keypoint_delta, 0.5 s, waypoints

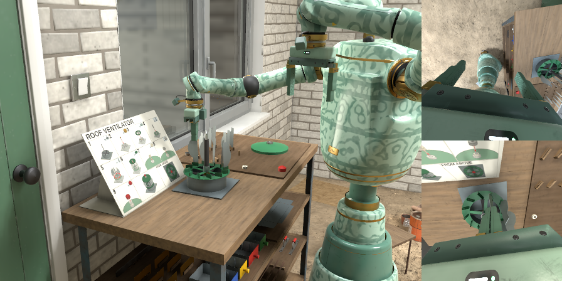R -63 440 1552, 0 100 1, 29 -1 96, 1. L 259 188 1080, 0 100 0, -69 0 72, 110. Base. Camera 621, 0 28 96, 100 0 0

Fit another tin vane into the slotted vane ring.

R500506499502500505499500496 L500500500 B500500500
